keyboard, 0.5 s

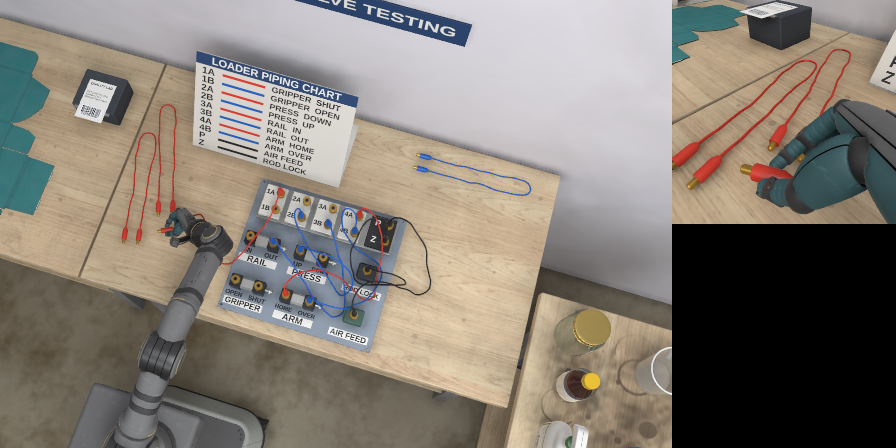R -403 1902 559, -66 73 -17, -12 12 99, 3, tips 13 28 105, 13 50 106, 6 38 53. Base. Camera 1957, 2 96 29, 100 -2 0

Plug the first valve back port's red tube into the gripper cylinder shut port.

> d1 f28 s4 q3 l3 x3
